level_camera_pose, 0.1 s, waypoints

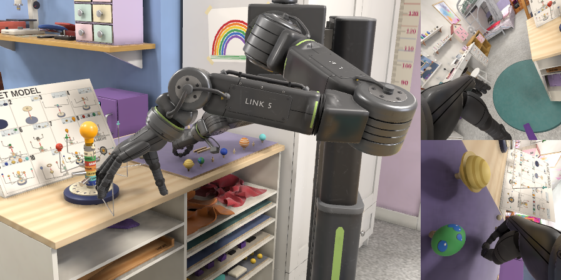R -90 497 1588, -13 72 68, -98 0 -19, 4, tips 13 28 105, 13 51 106, 6 38 54, -8 35 49, -18 34 45. L -123 309 777, 0 100 0, 100 0 3, 81, tips 13 10 103, 18 -89 104, 3 -90 105, -11 -90 102, -24 -88 86. Base. Camera 525, 1 27 96, 100 -2 0
R477624647487572568402500481004t500500500i500500500m500500500r500500500l500500500 L469577444500600500600500503081t500500500i500500500m500500500r500500500l500500500 B500500500

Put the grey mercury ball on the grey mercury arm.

R478625647486564575402500481000t501507498i501493498m500499500
